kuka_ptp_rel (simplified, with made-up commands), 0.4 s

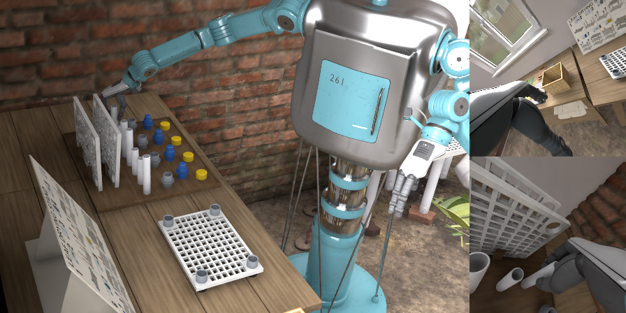R joints -23 61 20 71 38 -45 54, 286 -740 102, 0 0 -100, 42 -91 0, 16, tips 15 30 125, 21 62 126, 4 60 126. L joints 20 43 -6 144 38 -107 38, 387 272 310, 0 0 -100, -100 0 0, 96, tips 15 12 123, 21 -106 124, 4 -106 125. Torso joints 356. Base. Camera 1481 524 1037, -71 -46 -53, -58 81 7

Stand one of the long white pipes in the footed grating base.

R: PTP_REL {A1 -0.07, A2 0.00, A3 0.06, A4 0.08, A5 -0.03, A6 -0.03, A7 0.05}
R: GRIP(0.3)
R: SET_thumb({thumb_x 0.9, thumb_y 7.1, thumb_z -1.6})
R: SET_index({index_x 0.1, index_y -4.2, index_z -0.9})
R: SET_middle({middle_x 0.0, middle_y -0.2, middle_z -0.7})
L: PTP_REL {A1 -0.04, A2 0.02, A3 0.06, A4 0.00, A5 0.03, A6 0.03, A7 -0.02}
